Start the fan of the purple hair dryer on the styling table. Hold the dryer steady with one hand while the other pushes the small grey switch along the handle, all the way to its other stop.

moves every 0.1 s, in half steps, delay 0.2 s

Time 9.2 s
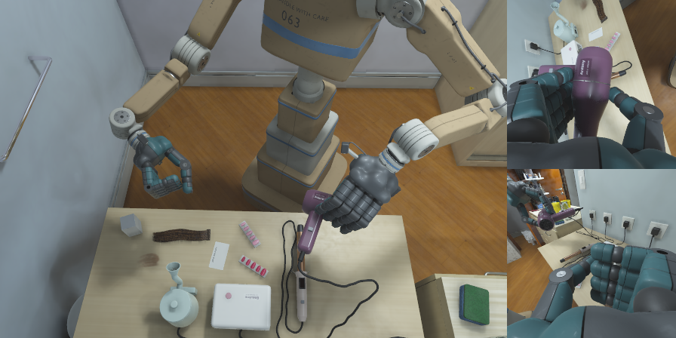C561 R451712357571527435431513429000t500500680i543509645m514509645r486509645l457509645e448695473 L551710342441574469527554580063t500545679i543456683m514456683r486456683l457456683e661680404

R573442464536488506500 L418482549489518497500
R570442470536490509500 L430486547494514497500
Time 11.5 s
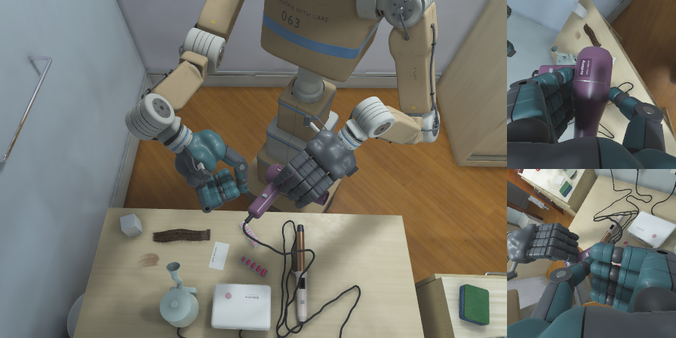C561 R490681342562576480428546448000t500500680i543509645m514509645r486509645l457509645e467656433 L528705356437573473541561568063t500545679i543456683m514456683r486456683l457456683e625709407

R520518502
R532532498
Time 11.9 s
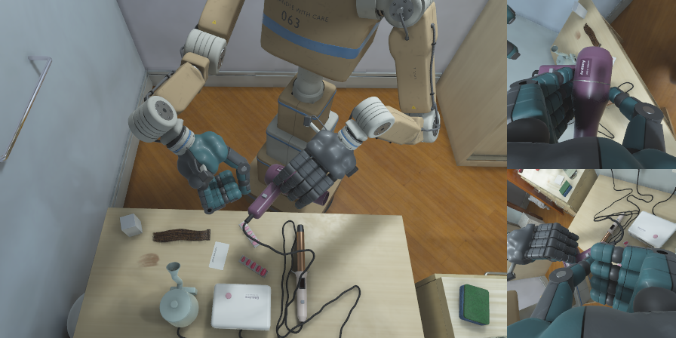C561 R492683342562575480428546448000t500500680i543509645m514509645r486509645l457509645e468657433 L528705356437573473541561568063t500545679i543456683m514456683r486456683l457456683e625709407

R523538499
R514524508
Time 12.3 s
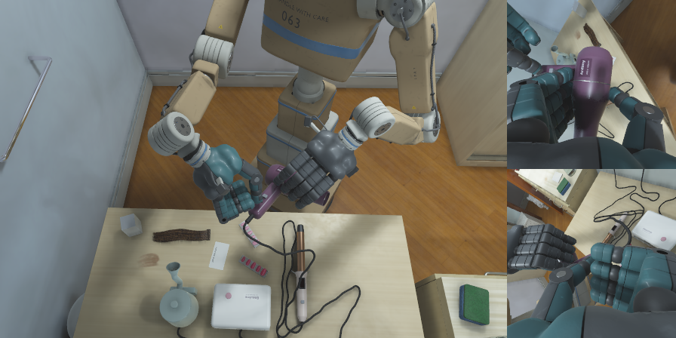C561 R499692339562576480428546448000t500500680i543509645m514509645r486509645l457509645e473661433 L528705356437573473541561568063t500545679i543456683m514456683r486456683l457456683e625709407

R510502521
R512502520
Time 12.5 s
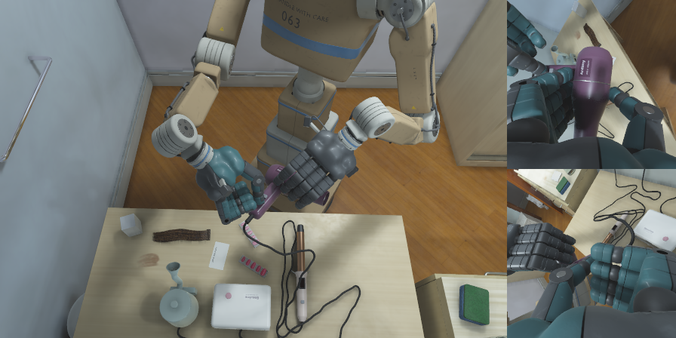C561 R500694340562576480428546448000t500500680i543509645m514509645r486509645l457509645e474664434 L528706356437573473541561568063t500545679i543456683m514456683r486456683l457456683e624709407

R510502518
R510502518 L500492503497500503500
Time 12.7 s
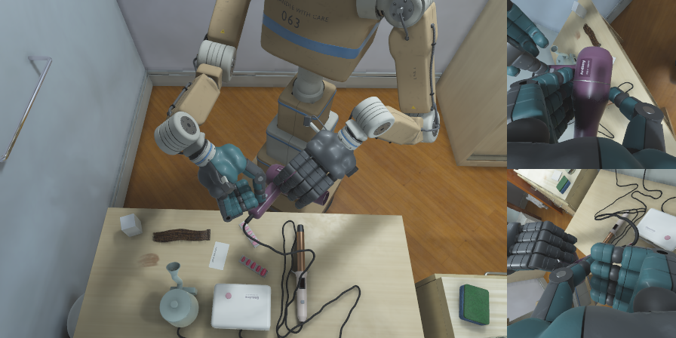C561 R501694342562576479428546448000t500500680i543509645m514509645r486509645l457509645e474667435 L528705356437573473541561568063t500545679i543457683m514456683r486457683l457457683e624709407

R509500520 L499492504
R510502521
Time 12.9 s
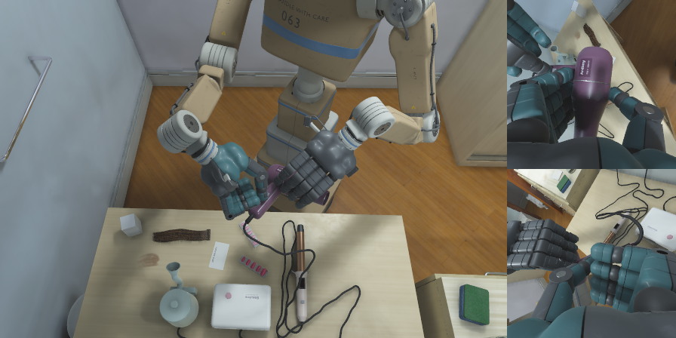C561 R502695343562576479427546448000t500500680i543509645m514509645r486509645l457509645e475669436 L528706356438573473541561568063t500545679i543457683m514456683r486457683l457457683e624709407

R510502518
R512504520t500499501
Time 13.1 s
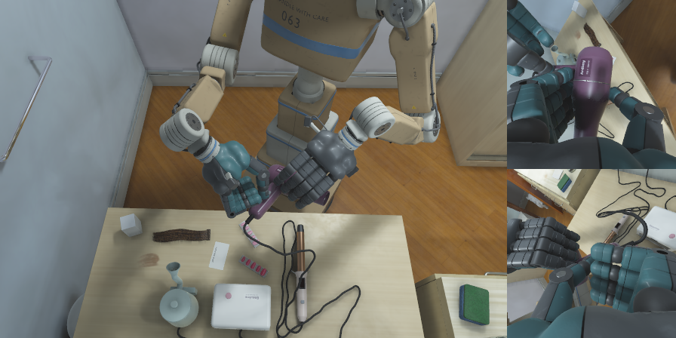C561 R503695345562576479427546448000t500500680i543509645m514509645r486509645l457509645e476671436 L528705356437573473541561568063t500545679i543457683m514457683r486457683l457457683e625709407

R512504520
R509502517t500496503
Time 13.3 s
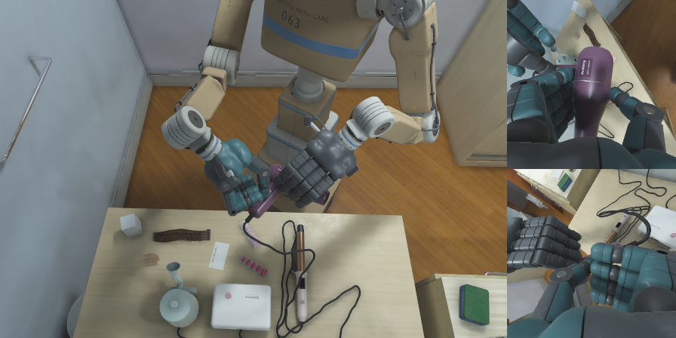C561 R504695346562576479427545448000t500502679i543509645m514509645r486509645l457509645e477673437 L528706356437573473542561568063t500546679i543457683m514457683r486457683l457457683e625709407

R505500513t500493504
R499492507t500492504 Lt500469493m500511498r500511498
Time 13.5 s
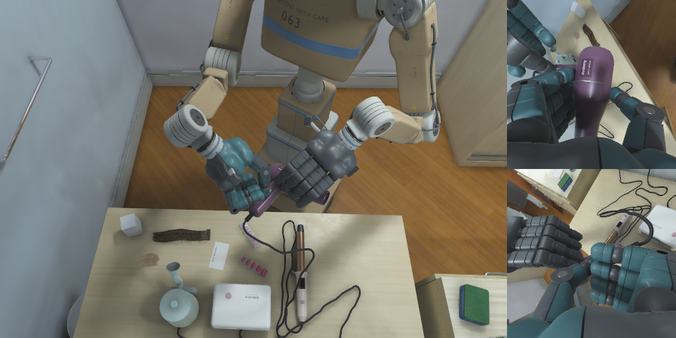C561 R504696347562576479427545448000t500505678i543509645m514509645r486509645l457509645e477675438 L528706356437573473542561567063t500546679i543458683m514458683r486458683l457458683e625709407

R493480504t500491504
R483464500t500490504
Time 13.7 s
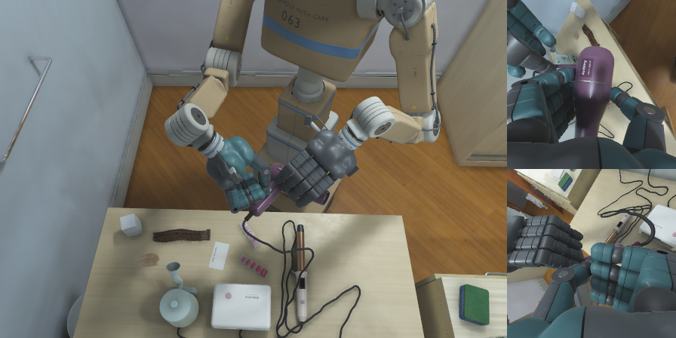C561 R505696347562576479427545448000t500506678i543509645m514509645r486509645l457509645e477675438 L528706357437573473543561567063t500547679i543458683m514458683r486458683l457458683e625709407

R472452498t500491504
R459448497t500497501
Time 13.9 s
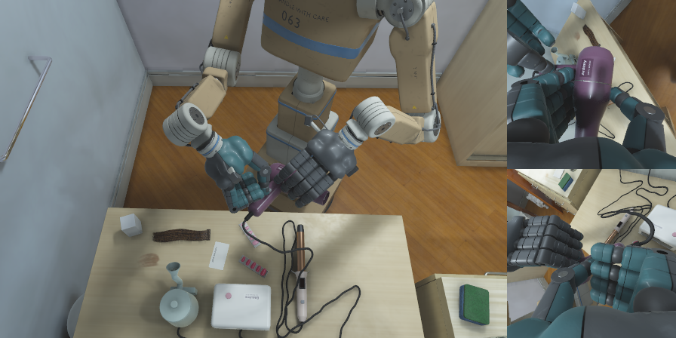C561 R504694347562576479427545448000t500504679i543509645m514509645r486509645l457509645e477674438 L528705356437573473542561567063t500547679i543458683m514458683r486458683l457458683e625709407

R453452500t500501499
R459462502t500503499
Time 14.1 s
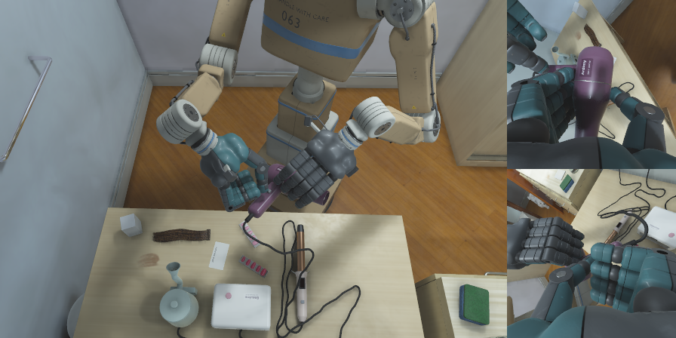C561 R501689346562576480428546448000t500498681i543509645m514509645r486509645l457509645e474670436 L528705356437572472541561567063t500546679i543458683m514458684r486458683l457458683e625709407

R472474504t500503499
R487486505
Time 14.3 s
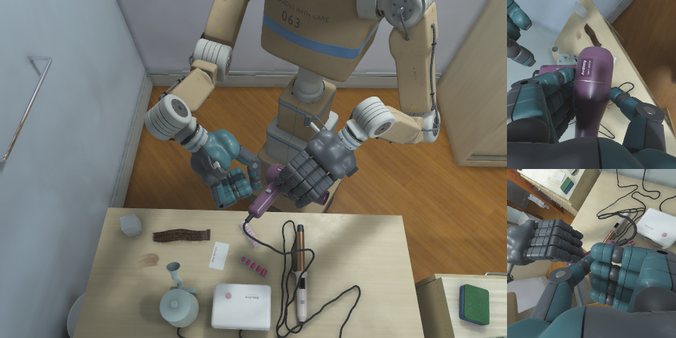C561 R496685346562576480428546448000t500497682i543509645m514509645r486509645l457509645e470665435 L528705356437572472541561567063t500546679i543458683m514458684r486458683l457458683e625709407

hold
hold
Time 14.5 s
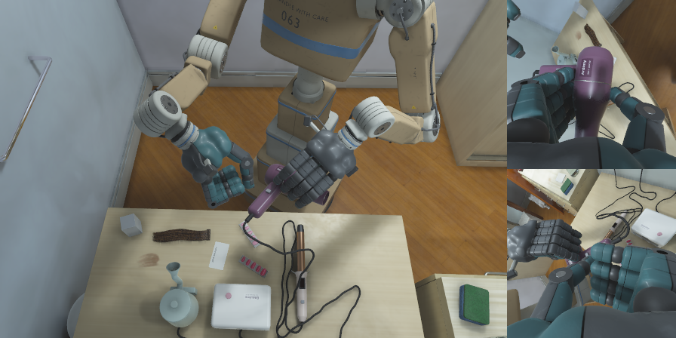C561 R492682346562576480428546448000t500499681i543509645m514509645r486509645l457509645e468662435 L528705356437572472541561568063t500546679i543458683m514458684r486458683l457458683e625709407

hold
L513492498500498500500
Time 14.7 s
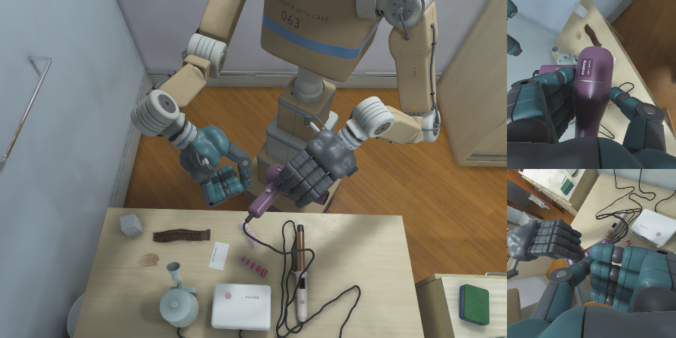C561 R492682345562576480428546448000t500500681i543509645m514509645r486509645l457509645e468661435 L528705356437572472541561568063t500546679i543458683m514458684r486458683l457458683e625709407

L528490494501494501500
L553492485503490503500
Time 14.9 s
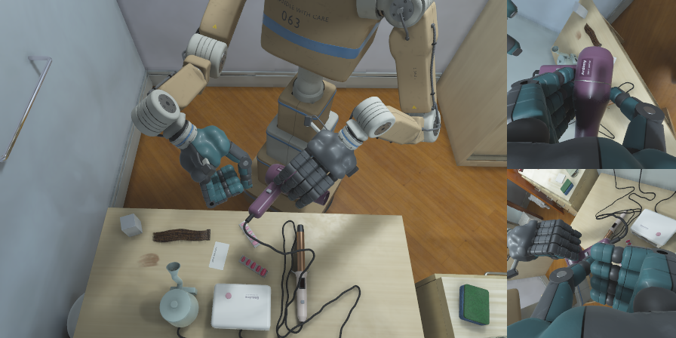C561 R492682345562576480428546448000t500500681i543509645m514509645r486509645l457509645e468662435 L528705356437573472541561568063t500546679i543458683m514458684r486458683l457458683e625709407

L573492478503484503500
L588496474507478501500
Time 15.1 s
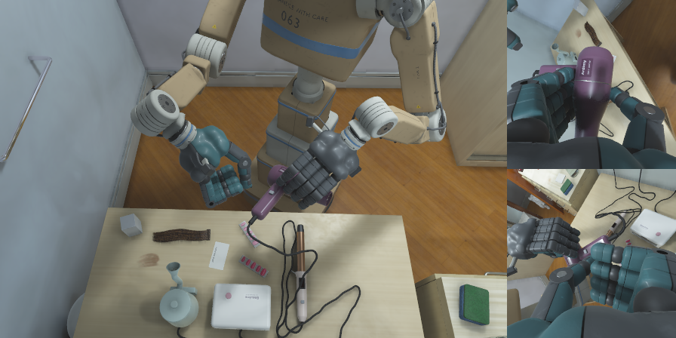C561 R492682345562575480428546448000t500500681i543509645m514509645r486509645l457509645e468662435 L531705355438573472540561569063t500546679i543458684m514458684r486458683l457458683e630706406

L594502468508474500500
R499496507 L592510461508470500500
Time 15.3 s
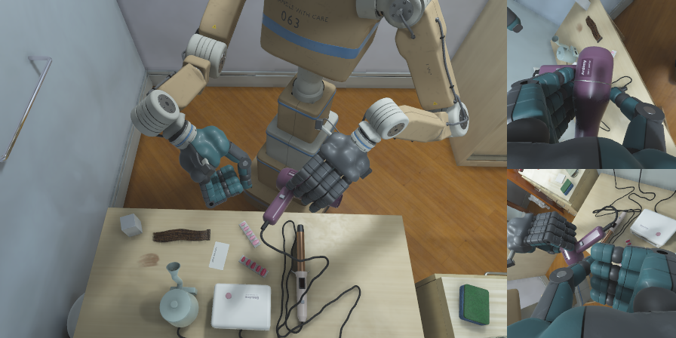C561 R492682345562576480428546448000t500500681i543509645m514509645r486509645l457509645e468662435 L538705352439573469535560572063t500546679i543458684m514458684r486458683l457458683e644697404

L588520457508470500500
L582532454510470501500
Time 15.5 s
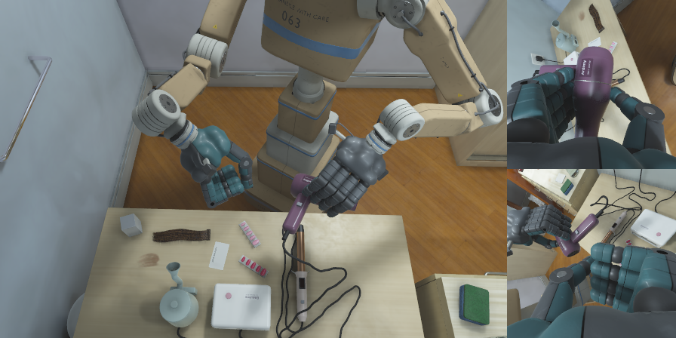C561 R493682345562576480428546448000t500500681i543509645m514509645r486509645l457509645e468662435 L548706348442574467528556578063t500546679i543458684m514458684r486458683l457458683e658684403

L575544450510472501500
L564560453510476504500
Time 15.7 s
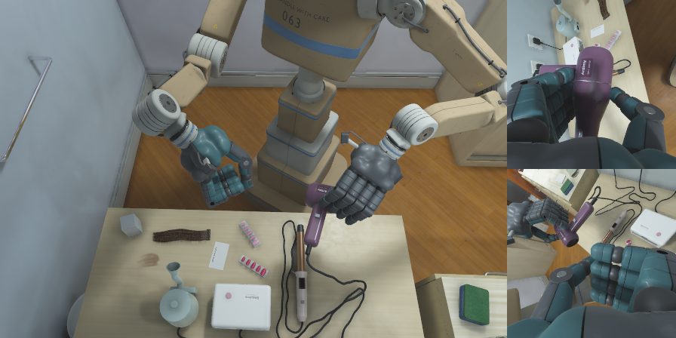C561 R492682346562576480428546448000t500500681i543509645m514509645r486509645l457509645e468662435 L558709343446576464519553583063t500546679i543458684m514458684r486458684l457458683e667672405

L553572456510480507500
R500496506 L540582464510482507500
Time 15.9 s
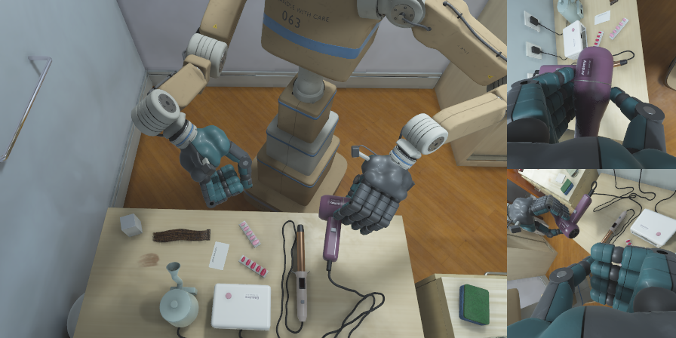C561 R492682346562576480428546448000t500500681i543509645m514509645r486509645l457509645e467662435 L566714338450577462510549587063t500546679i543458684m514458684r486458684l457458683e670667407

L528588471512486508500
L514594480511490505500
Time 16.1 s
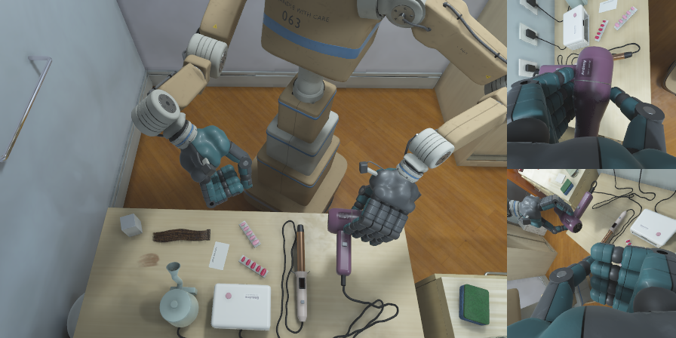C561 R492682345562576480428546448000t500500681i543509645m514509645r486509645l457509645e467662435 L572722332451578462502545589063t500546679i543458684m514458684r486458684l457458684e670671409

L507598484511492505500
L498598490510494504500
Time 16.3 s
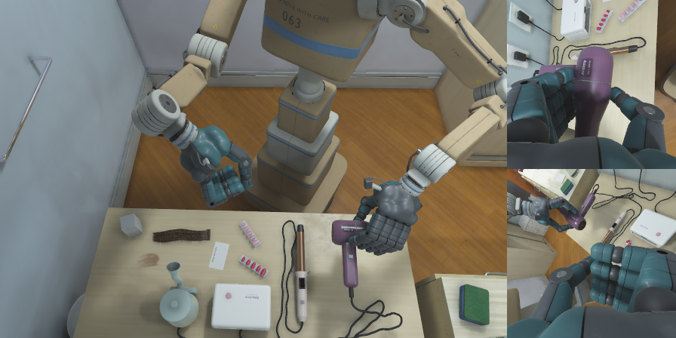C561 R492682345562576480428546448000t500500681i543509645m514509645r486509645l457509645e467662435 L575733328450578463496540591063t500546679i543458684m514458684r486458684l457458684e667680412

L498598496510498501500
L497590500508500500500
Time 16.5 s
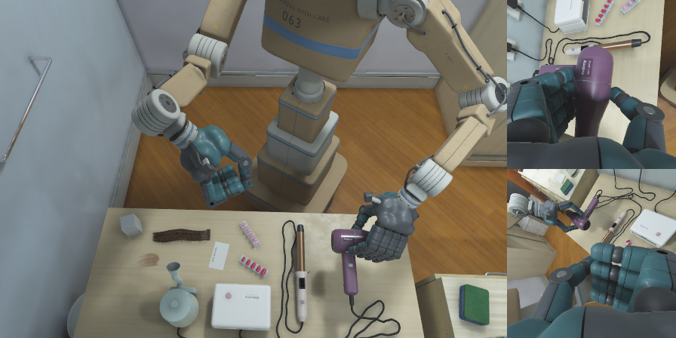C561 R492682346562576480428546448000t500500681i543509645m514509645r486509645l457509645e467662435 L576744326450579465492536593063t500546679i543458684m514458684r486458684l457458684e661689415

L497578503507500501500
L496558504504502501500
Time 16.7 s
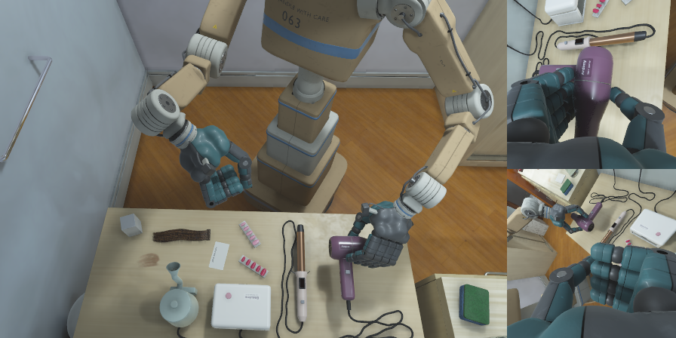C561 R492682346562576480428546448000t500500681i543509645m514509645r486509645l457509645e467662435 L576755324449580468491532594063t500546679i543458684m514458684r486458684l457458684e655696416

L497542506501502501500
L497524506
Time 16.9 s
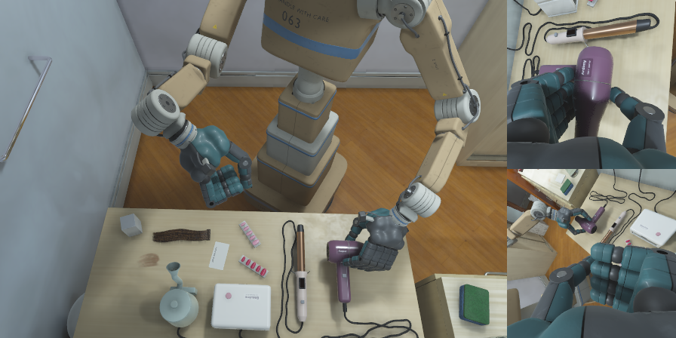C561 R492682345562576480428546448000t500500681i543509645m514509645r486509645l457509645e467662435 L576765324449581471491528596063t500546679i543458684m514458684r486458684l457458684e650701417

L499514507500500500500
L502504504500500500500
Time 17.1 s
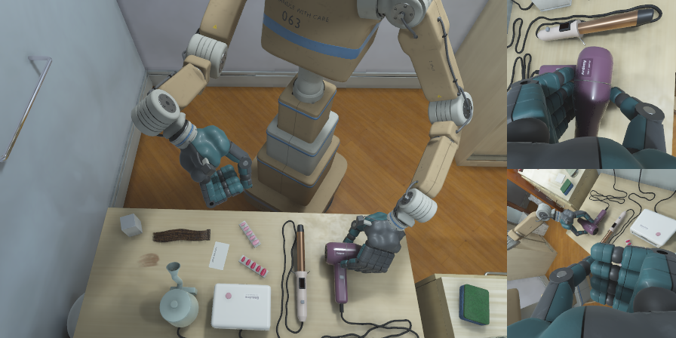C561 R492682345562576480428546448000t500500681i543509645m514509645r486509645l457509645e467662435 L576770324448581473492527596063t500546679i543458684m514458684r486458684l457458684e647703417

Lt500470494i500512498m500512497r500512497l500512498
hold
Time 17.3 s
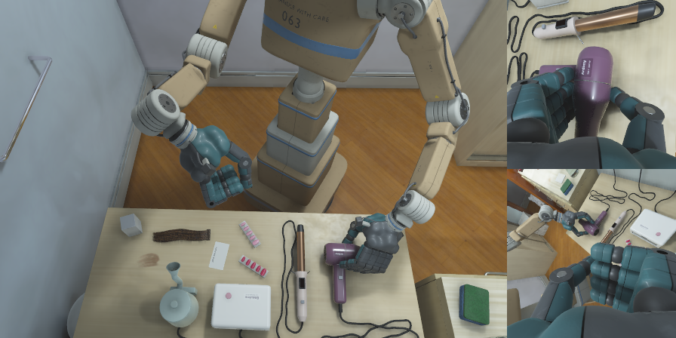C561 R492682346562576480428546448000t500500681i543509645m514509645r486509645l457509645e467662435 L576773325448581473492527596063t500546679i543458684m514458684r486458684l457458684e646704417

hold
L499494504500500500500t500485498i500506499m500506499r500506499l500506499
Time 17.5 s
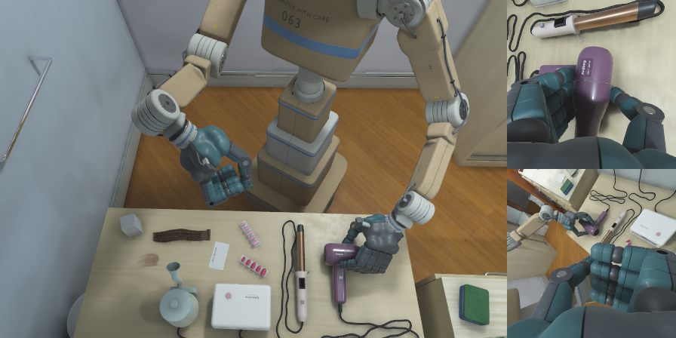C561 R492682346562576480428546448000t500500681i543509645m514509645r486509645l457509645e467662435 L576773325448581474492526596063t500546679i543458684m514458684r486458683l457458683e646704417

Lt500501500i500501500m500501500r500501500l500501500
L500494503i500499500m500499500r500499500l500499500
Lt500502500i500499500m500499500r500499500l500499500
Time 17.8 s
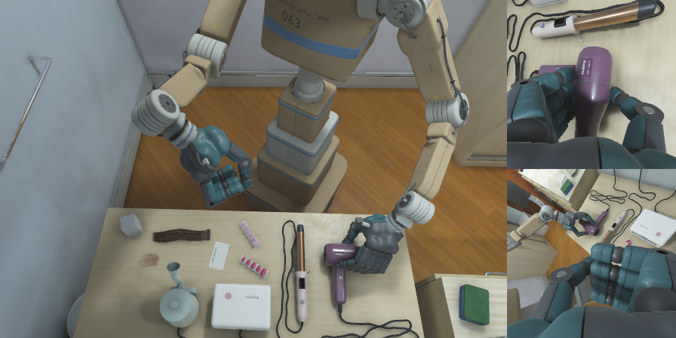C561 R492682346562576480428546448000t500500681i543509645m514509645r486509645l457509645e467662435 L576773325448581474493526596063t500546680i543457683m514457684r486457683l457457683e645704417

Lt500501500i500498500m500498500r500498500l500498500
Lt500502500i500497500m500497500r500497500l500497500
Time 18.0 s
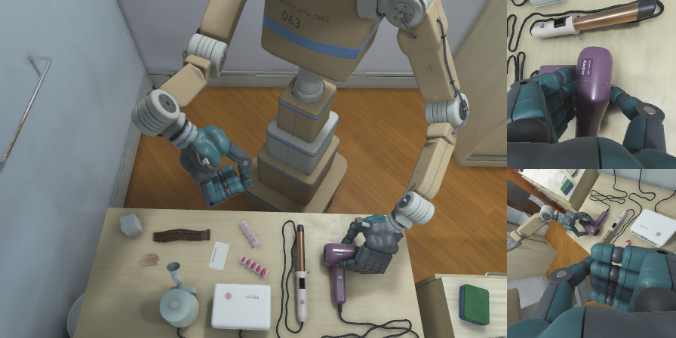C561 R492682346562576480428546448000t500500681i543509645m514509645r486509645l457509645e467662435 L575773325448581474493526596066t500548680i543457684m514457684r486457684l457457684e645704417

Lt500508500i500491500m500490500r500491500l500491500
Lt500511500i500490500m500489500r500490500l500490500
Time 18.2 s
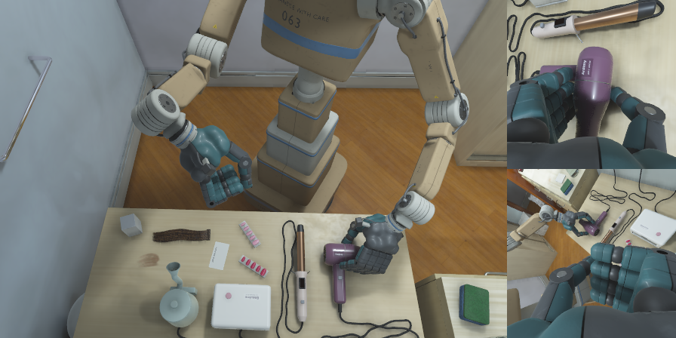C561 R492682346562576480428546448000t500500681i543509645m514509645r486509645l457509645e467662435 L576773325448581474493526596068t500550680i543456684m514456684r486456684l457456684e645704417

Lt500509500m500492500
Lt500504501
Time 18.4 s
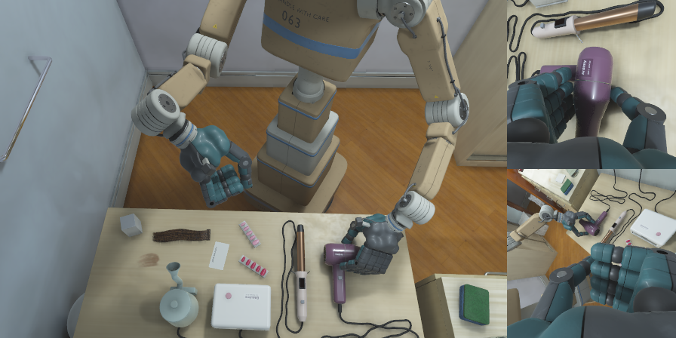C561 R492682346562576480428546448000t500500681i543509645m514509645r486509645l457509645e468662435 L576773325448581474493526596075t500552680i543451684m514451684r486451684l457451684e646704417

hold
hold
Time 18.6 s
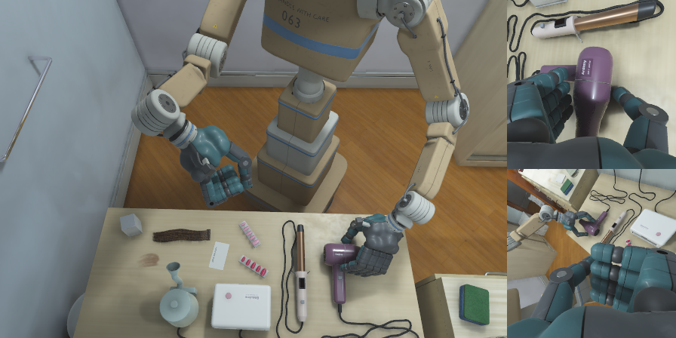C561 R492682346562576480428546448000t500500681i543509645m514509645r486509645l457509645e468661435 L576773325448581474492526596086t500558680i543446684m514446684r486446684l457446684e646704417

L503490506
L509480508
L520464511
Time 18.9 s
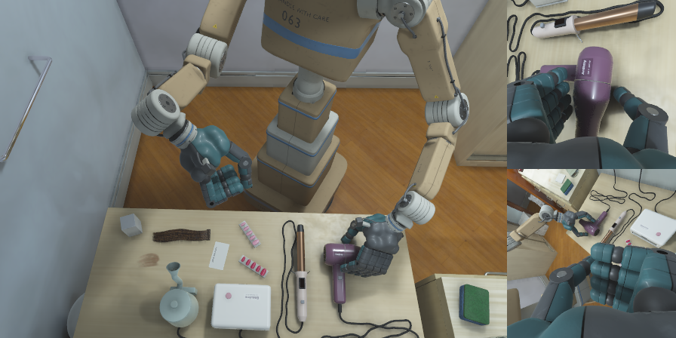C561 R492682346562576480428546448000t500500681i543509645m514509645r486509645l457509645e468661435 L576773325448581474492526596087t500558681i543446684m514446684r486446684l457446684e646704417

L532448516
L536432520
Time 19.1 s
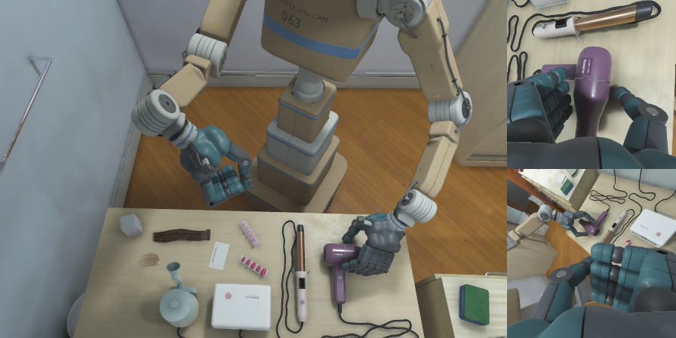C561 R492682345562576480428546448000t500500681i543509645m514509645r486509645l457509645e468661435 L577771326448581474492526596087t500558681i543446684m514446684r486446684l457446684e647703417

L534416519
L527410515
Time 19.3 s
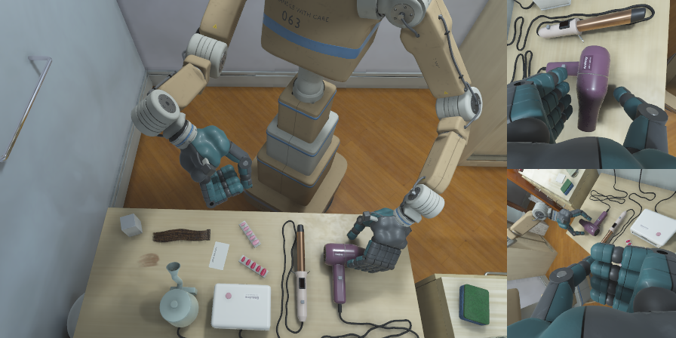C561 R492682346562576480428546448000t500500681i543509645m514509645r486509645l457509645e468662435 L581765327448581474492526596087t500558681i543446684m514446684r486446684l457446684e653700418

L519414512
L513428510
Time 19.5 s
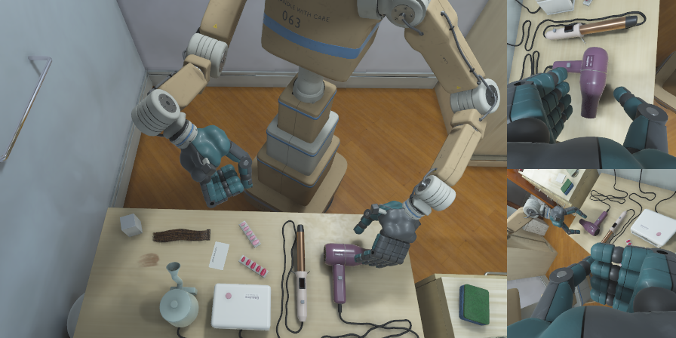C561 R492682346562576480428546448000t500500681i543509645m514509645r486509645l457509645e467661435 L585756329448581473492527596087t500558681i543446684m514446684r486446684l457446684e660692418

L507448507
L504468504
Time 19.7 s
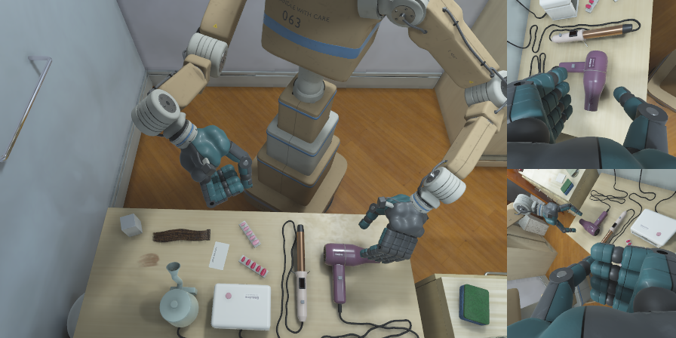C561 R492682346562576480428546448000t500500681i543509645m514509645r486509645l457509645e467661435 L586748330448581474492526596087t500558681i543446684m514446684r486446684l457446684e666684417

hold
hold
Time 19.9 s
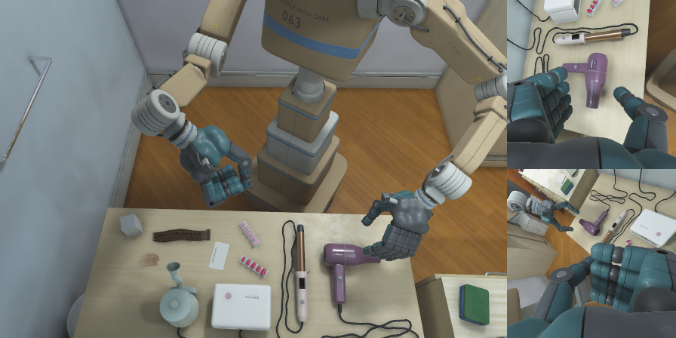C561 R492682346562576480428546448000t500500681i543509645m514509645r486509645l457509645e467661435 L587743331448581474493526596087t500558681i543446684m514446684r486446684l457446684e670678415

L500496503
hold
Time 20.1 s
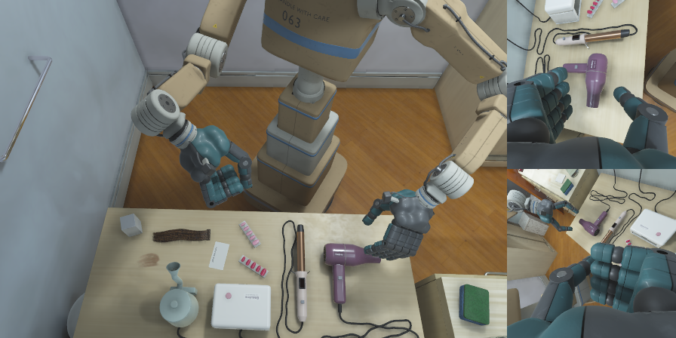C561 R492682346562576480428546448000t500500681i543509645m514509645r486509645l457509645e467661435 L587743331448581474493526596087t500558681i543446684m514446684r486446684l457446684e671676415

hold
hold
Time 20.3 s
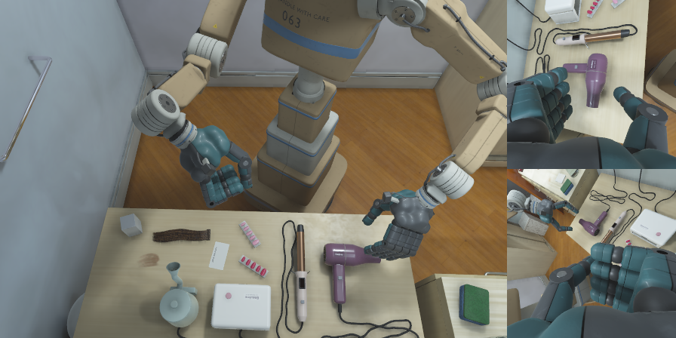C561 R492682346562576480428546448000t500500681i543509645m514509645r486509645l457509645e467661435 L587743331448581474493526596087t500558681i543446684m514446684r486446684l457446684e671676415

hold
hold
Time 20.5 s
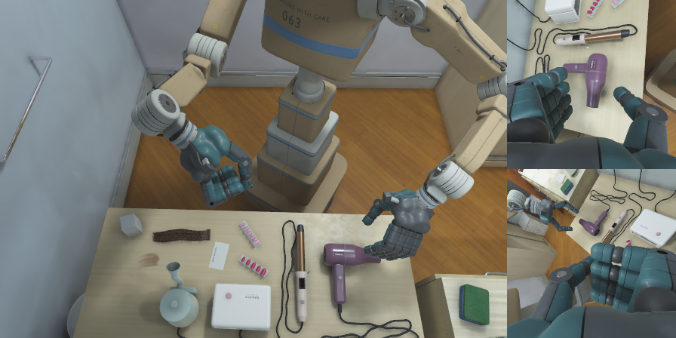C561 R492682346562576480428546448000t500500681i543509645m514509645r486509645l457509645e467661435 L587743331448581474493526596087t500558681i543446684m514446684r486446684l457446684e671676415

hold
hold
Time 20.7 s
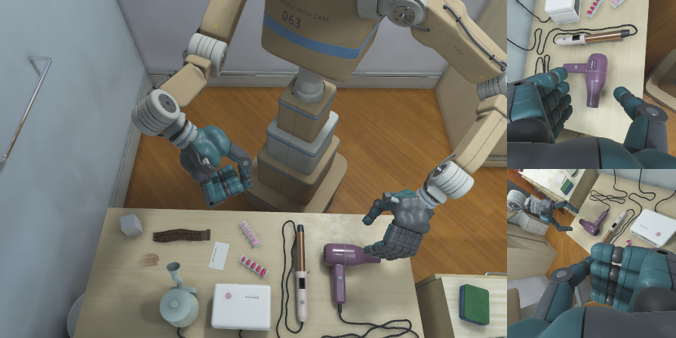C561 R492682346562576480428546448000t500500681i543509645m514509645r486509645l457509645e467661435 L587743331448581474493526596087t500558681i543446684m514446684r486446684l457446684e671676415

hold
hold
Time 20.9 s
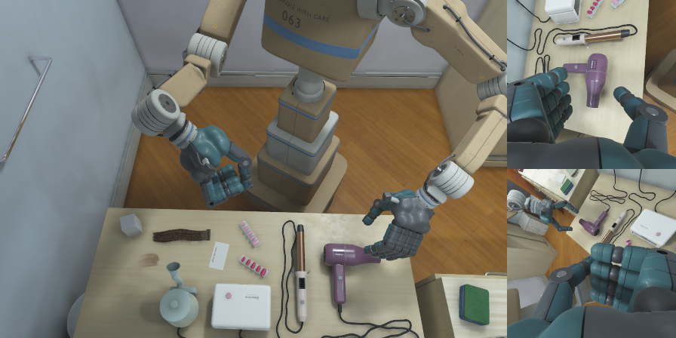C561 R492682346562576480428546448000t500500681i543509645m514509645r486509645l457509645e467661435 L587743331448581474493526596087t500558681i543446684m514446684r486446684l457446684e671676415

done
